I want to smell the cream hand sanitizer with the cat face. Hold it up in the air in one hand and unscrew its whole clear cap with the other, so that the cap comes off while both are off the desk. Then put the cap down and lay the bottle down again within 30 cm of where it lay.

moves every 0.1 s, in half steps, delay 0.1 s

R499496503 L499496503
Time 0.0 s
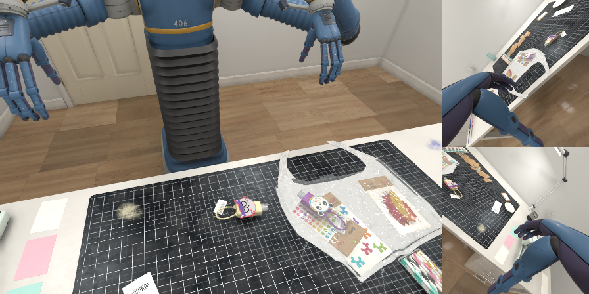C544 R407569364500600500523500403116t515473639i523611642m506611642r489611637e301567439 L569586425500600500477500597116t515527639i523389642m506389642r490388637e634593529

hold
Lr500512501
Lr499551491
L501498502i501500500r500572464
Lr502561437
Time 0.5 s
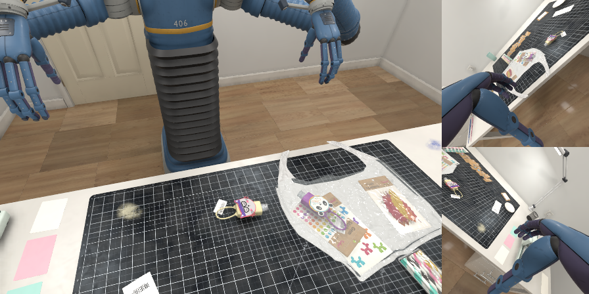C544 R407569364500600500523500403116t515473639i523611642m506611642r489611637e301567439 L569586425500600500477500597116t515527639i523389642m506389642r489441626e634593529

Lr502528445
R501498502
hold
Lr500500498
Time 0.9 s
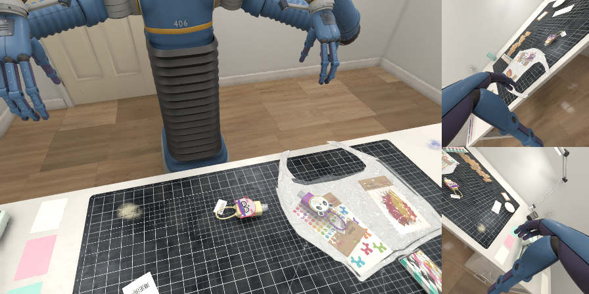C544 R407569364500600500523500403116t515473639i523611642m506611642r489611637e301567439 L569586425500600500477500597116t515527639i524389642m506389642r491469572e634593529

R506498500t500503501i500496500m500496500r500496500 L498496501498502501500t500497501i500504500m500504500
R518502496t500506502i500493500m500493500r500493500 L497494499498506501500t500493502i500507500m500507500
R541510489499502503500t500509502i500490500m500490500r500490500 L499492496497514503500t500491502i500510500m500510500
R566520482499502504500t500510501i500490500m500489500r500490500 L497488492496524506500t500489502i500510500m500511500
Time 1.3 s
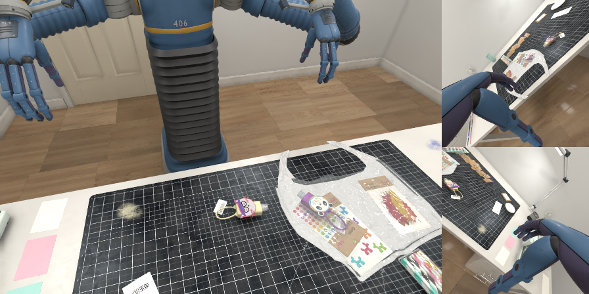C544 R411570362499600500522500403109t515479641i523603642m506604642r489604637e305568436 L568585424499600499482501598110t515522640i524396642m506396642r491468571e634593530

R585528477500502506500t500509503i500490500m500489500r500489500 L497486491494530507500t500490503i500511500m500511500
R597530473500504506500t500509501i500490500m500489500r500489500 L496484489492534507500t500490502i500511500m500511500
R601532474499504504500t500511500i500489500m500490500r500489500 L494484489490536508500t500489500i500511500m500510500
R601532474498504505500t500512500i500489500m500490500r500490500 L494484489490538508500t500489499i500510500m500511500
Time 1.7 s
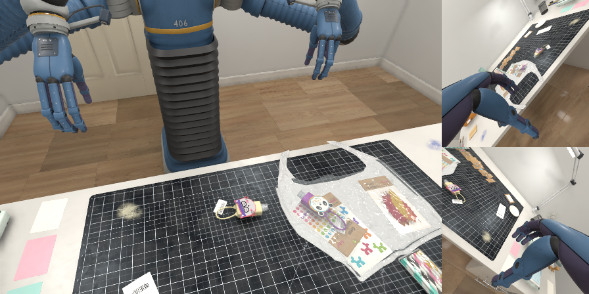C544 R428576357496600501520502402086t515490643i523592642m506591642r490592637e317570427 L567583421494600496503504600085t515509645i524409642m506409642r491468571e634594532

R599534474498504505500t500505500i500495500m500495500r500495500 L494484489489536506500i500510500m500511500
R599534472498504505500t500504500i500495500m500495500r500495500 L491484488488536507500i500511500m500511500
R599536472499504504500t500504498m500496500 L491484488488536507500t500495498i500511500m500511500
R599536472499502504500t500506499m500497500 L493482488488536507500t500495500i500511500m500511500
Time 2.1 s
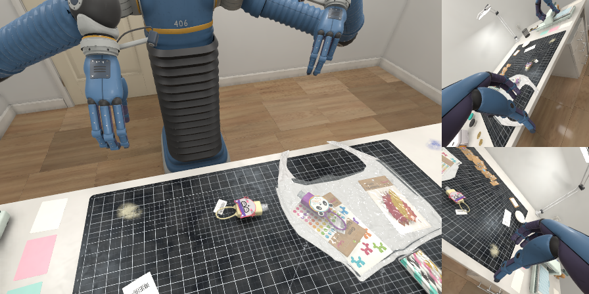C544 R452585350491600501517502401069t515498643i523582642m506582642r490583637e342572413 L566580418487599489532514594061t515500643i524424642m506424642r491468571e634597534

R599536472498502505500t500501501i500496500m500497500 L493484488487536505500t500493501i500505500m500505500
R599536472498504505500t500510502i499491499m500495499 L491484488487536505500t500491501i500505500m500505500
R597536473498504505500t500501500i500499500m500499500 L492484490486536503500t499489501i500504500m500504500
R596536471498504505500t500509501i500497499m500499499e609514479 L491484488486536503500t499493501i500501500m501500500
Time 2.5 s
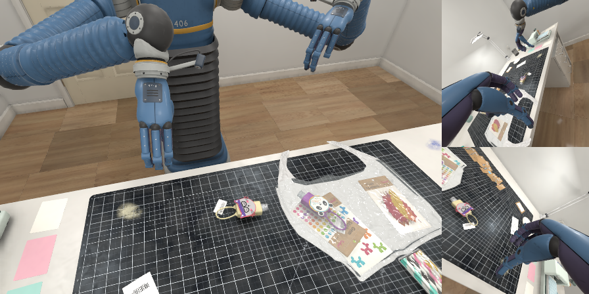C544 R473594344487599501514503401056t515505644i522575642m506578642r490582637e363572407 L564577415480597485555524580043t515490644i524432642m506433642r491468571e632601531

R596538471499504504500t500496499i501505501m500503501 L491482488486534503500t500490501i499506498m500506498r500500498
R597540473499504504500t500497499i500504500m500502500 L491484488484534502500t500499500i500501500m500501500r501500500
R595540474498502505500 L491484488484534502500t500497499
R595540474498502505500m500501500 L493484488484534502500t500489500i500504499m500504499r500500499
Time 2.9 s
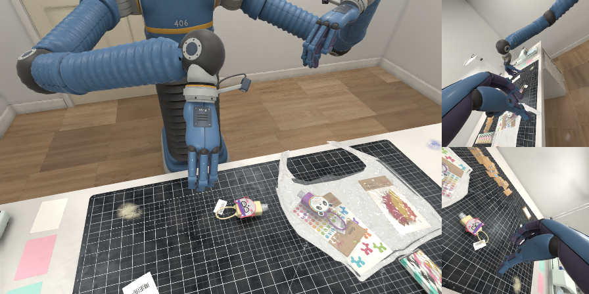C544 R494603337482598502512504401063t515502643i523581642m506580642r490582637e386574404 L563574412474594480573533560035t515485644i524435642m506435642r492469570e629605525

R588540474497504503500e611512502 L491484488484534502500t500499500i500499500m500499500r499500500
R581540477497504503500e605516508 L492486490485530499500
R561534482 L493488492489522500500i500497501r500500501
R541518489498500501500 L494488496491516499500t500502500
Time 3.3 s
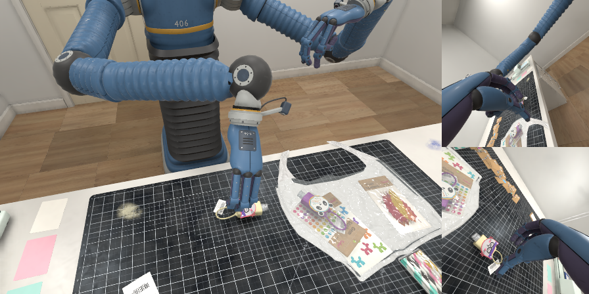C544 R511612332479598502509503400064t515502643i523581642m506581642r490582637e406575405 L562572409468592476583539539034t515483644i524434642m506434642r491469570e625608518

R518508496498500501500 L496492499
R504502499
L496496501500500500500
R498496501
L498496501
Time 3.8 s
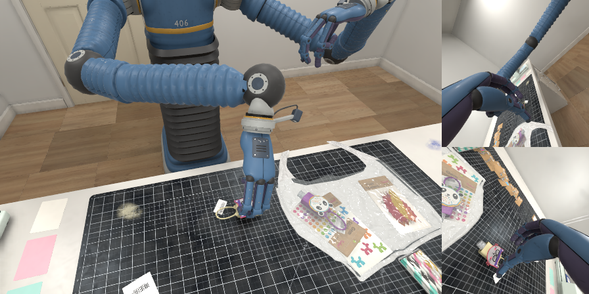C544 R514614331479598501509503400064t515502643i523581642m506581642r490582637e409575405 L561572409468591475585540535034t515483644i524434642m506434642r491468571e624609517

hold
hold
R495492504 L495492504
hold
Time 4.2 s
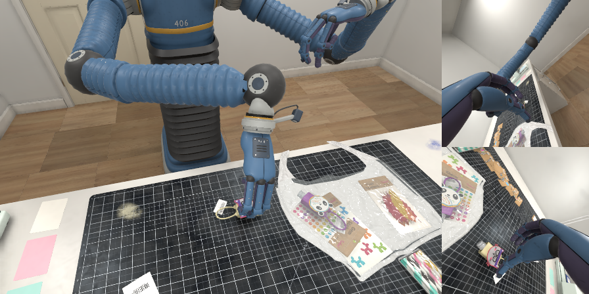C544 R514614331479598501509503400064t515502643i523581642m506581642r490582637e409575405 L561572409468591475585540535034t515483644i524434642m506434642r491468571e624609517

hold
L498496501
R498496501
hold
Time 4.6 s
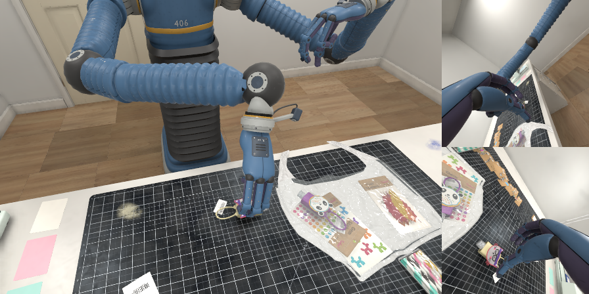C544 R514613331479598501509503400064t515502643i523581642m506581642r490582637e409575405 L561571409468591475585540535034t515483644i524434642m506434642r491468571e624608517

R501502502 L496496501498504501500
R506510504 L496494501496508499500
R515526505 L497494499491516499500
R519540506 L497494499487522498500
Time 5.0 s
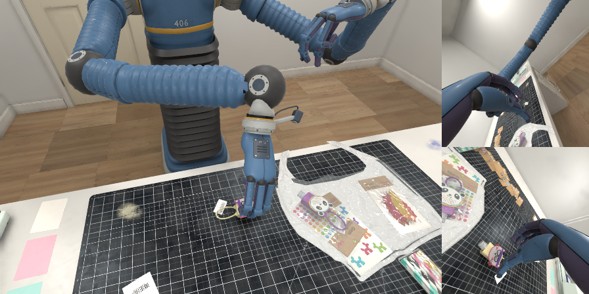C544 R515615331479598501509503400064t515502643i523581642m506581642r490582637e410575405 L561571409467591474586540531034t515483644i524434642m506434642r491468571e624609516

R517546506 L497496497482528498500
R510544505 L497494497480532499500
R505536502 L497492497482530498500
R501528502e515526507 L497492497482528496500
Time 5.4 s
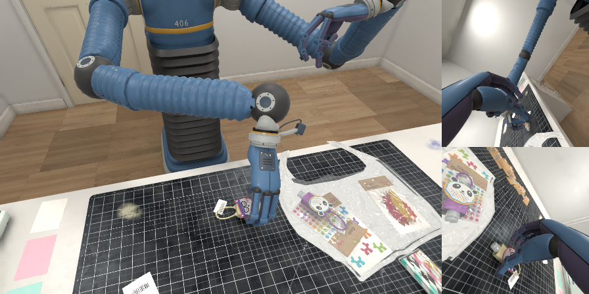C544 R518625332479598501509503400064t515502643i523581642m506581642r490582637e413579406 L561570407461587470590542507034t515483644i524434642m506434642r491468571e620612511

R499518503 L496494499486520497500
R499512503 L496494501491514499500
R499504503 L498494501
hold
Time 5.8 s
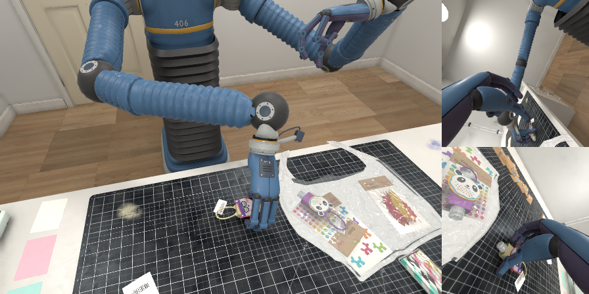C544 R519630332479598501509503400064t515502643i523581642m506581642r490582637e414583407 L560570407458585468591541490034t515483644i524434642m506434642r491468571e618613507

hold
Rt500501500m500499500r500499500
Rt500504500i500496500m500495500r500495500
Rt500505501
Rt500505501i500495501m500495500r500495500
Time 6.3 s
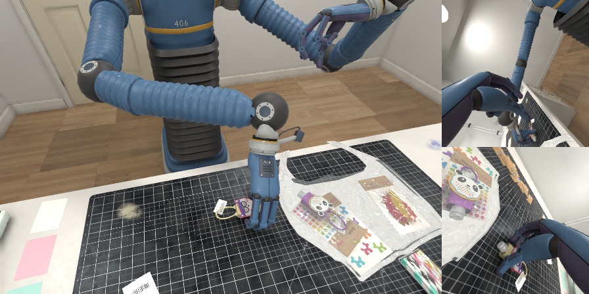C544 R519630332479598501509502400057t515506644i523579642m506577642r490578637e413583407 L560570407458585468591541491034t515483644i524434642m506434642r491468571e618613507

Rt500505500i500496500m500495500r500495500
Rt500504500i500496500m500495500r500495500
Rt500504500i500495500m500495500r500495500
Rt500505500m500495500r500495500
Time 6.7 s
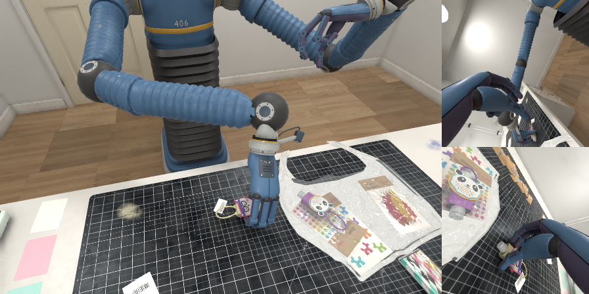C544 R519630332479598501509502400047t515511644i522576642m506572642r490573638e413583407 L560570407458585468591541491034t515483644i524434642m506434642r491468571e618613507

Rt499500500i501496500m500495500r500501500
Ri501495500m500495500r500501500
Rt499498500i500495500m500495500
Ri500495500m500495500
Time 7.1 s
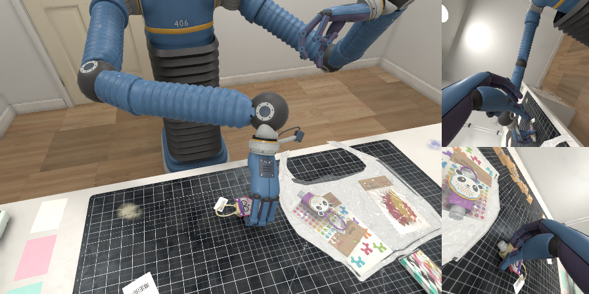C544 R519630332479598501509503400041t515511644i523569642m506565642r490573638e413583407 L560570407458585468591541491034t515483644i524434642m506434642r491468571e618613507

Ri500495500m500495500
Ri500495500m500495500
Ri500496500m500500499
R498496501i500496500m500501499
